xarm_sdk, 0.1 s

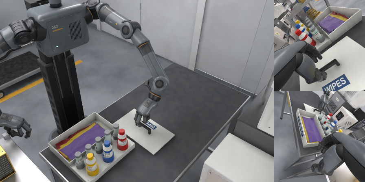R 421 -464 167, 1 -1 -100, 64 77 -1, 45, tips 17 16 123, 26 77 124, 6 78 124, -13 40 67. L 668 66 75, -1 -1 -100, -7 100 -1, 40, tips 17 -20 123, 26 -76 125, 6 -76 124, -13 -40 65. Base. Camera 1349 -598 1039, -58 52 -63, 67 74 0
right.set_servo_cartesian([420.9, -464.1, 167.1, -179.7, 0.7, 140.6])
right.set_gripper_position(394)
right.move_thumb(16.8, 16.4, 123.3)
right.move_index(26.3, 77.2, 124.5)
right.move_middle(5.6, 77.6, 124.4)
right.move_ring(-13.1, 40.3, 66.9)
left.set_servo_cartesian([668.0, 66.4, 75.1, -179.6, -0.7, -176.3])
left.set_gripper_position(355)
left.move_thumb(17.4, -19.7, 123.1)
left.move_index(26.2, -76.2, 124.6)
left.move_middle(5.6, -76.3, 124.3)
left.move_ring(-13.1, -40.3, 65.3)
base.move(0.0, 0.0, 0.0)

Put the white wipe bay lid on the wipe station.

right.set_servo_cartesian([420.8, -464.1, 167.2, -179.7, 0.7, 140.6])
right.move_thumb(16.9, 16.1, 123.3)
right.move_index(26.6, 77.2, 124.4)
right.move_middle(5.6, 77.7, 124.3)
right.move_ring(-13.3, 39.8, 66.6)
left.set_servo_cartesian([668.7, 66.0, 59.5, -179.4, -0.5, -176.5])
left.set_gripper_position(323)
left.move_thumb(16.8, -21.3, 123.1)
left.move_index(26.3, -73.7, 124.1)
left.move_middle(5.6, -74.3, 124.2)
left.move_ring(-13.1, -40.3, 66.7)
